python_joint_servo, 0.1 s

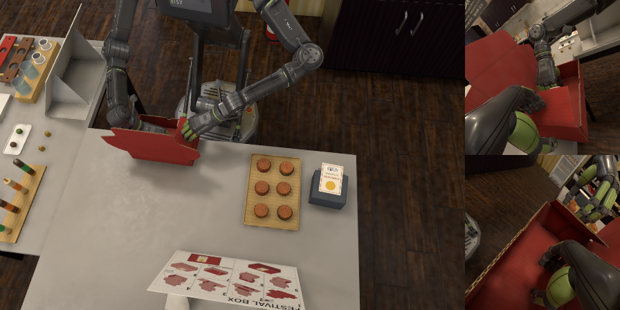R joints 45 10 -41 58 70 -79 -75, 508 -35 797, 0 1 -100, -14 99 1, 42, tips 15 18 124, 21 75 125, 4 75 125, -12 76 122, -27 78 109. L joints 52 52 -73 103 83 -33 -14, 469 113 884, 4 -27 -96, -58 78 -24, 57, tips 15 -10 125, 22 -82 126, 4 -83 125, -13 -83 122, -27 -86 109. Torso joints 459. Base. Camera 1043 466 2011, -41 -15 -90, -27 96 -4
right.servo_j([0.782, 0.182, -0.720, 1.014, 1.222, -1.378, -1.304])
right.gripper.move(0.042)
right.move_thumb(0.015, 0.018, 0.124)
right.move_index(0.021, 0.075, 0.125)
right.move_middle(0.004, 0.075, 0.125)
right.move_ring(-0.012, 0.076, 0.122)
right.move_little(-0.027, 0.078, 0.109)
left.servo_j([0.913, 0.909, -1.268, 1.790, 1.455, -0.572, -0.240])
left.gripper.move(0.057)
left.move_thumb(0.015, -0.010, 0.125)
left.move_index(0.022, -0.082, 0.126)
left.move_middle(0.004, -0.083, 0.125)
left.move_ring(-0.013, -0.083, 0.122)
left.move_little(-0.027, -0.086, 0.109)
torso.move(0.459)
base.move(0.000, 0.000, 0.000)

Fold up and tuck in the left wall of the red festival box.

right.servo_j([0.772, 0.179, -0.721, 0.974, 1.220, -1.364, -1.341])
right.gripper.move(0.044)
right.move_thumb(0.014, 0.014, 0.125)
right.move_index(0.021, 0.070, 0.125)
right.move_middle(0.004, 0.076, 0.126)
right.move_ring(-0.012, 0.076, 0.121)
left.servo_j([0.931, 0.828, -1.246, 1.649, 1.696, -0.694, -0.664])
left.gripper.move(0.059)
left.move_index(0.022, -0.085, 0.126)
left.move_ring(-0.013, -0.084, 0.122)
